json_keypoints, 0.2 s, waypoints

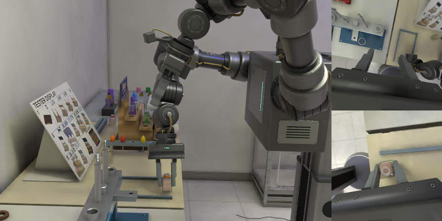R 426 155 36, -5 37 -93, 99 14 0, 32. L 457 290 332, 42 0 -91, 0 -100 0, 62. Base. Camera 416 1228 529, 2 -97 -24, -100 -2 2
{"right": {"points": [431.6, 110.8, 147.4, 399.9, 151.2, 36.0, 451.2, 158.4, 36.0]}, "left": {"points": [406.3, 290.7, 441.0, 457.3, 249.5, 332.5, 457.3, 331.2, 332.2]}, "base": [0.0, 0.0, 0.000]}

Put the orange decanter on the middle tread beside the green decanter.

{"right": {"points": [432.3, 91.0, 179.3, 418.9, 134.6, 67.8, 439.0, 136.1, 67.8]}, "left": {"points": [405.8, 290.5, 441.1, 456.8, 249.3, 332.6, 456.8, 330.9, 332.3]}, "base": [-0.2, 0.0, 0.000]}
